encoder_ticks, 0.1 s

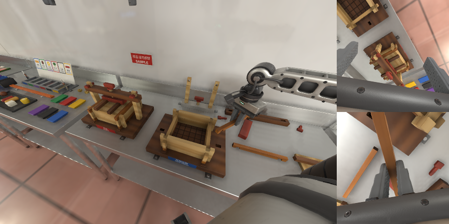R joints 91 97 -97 117 -93 85 -74, 308 -441 126, 0 0 -100, 100 7 0, 13. L joints 152 -14 -137 42 -10 107 -139, 402 -38 504, 0 0 -100, 0 100 0, 110. Torso joints 409. Base. Head -25 42. Camera 116 -36 489, 67 -32 -67, -42 -91 0
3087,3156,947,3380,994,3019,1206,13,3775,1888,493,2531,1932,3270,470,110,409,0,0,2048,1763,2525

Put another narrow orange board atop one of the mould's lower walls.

3090,3068,974,3401,1011,3044,1229,0,3775,1888,493,2531,1932,3270,470,110,409,0,0,2048,1763,2525
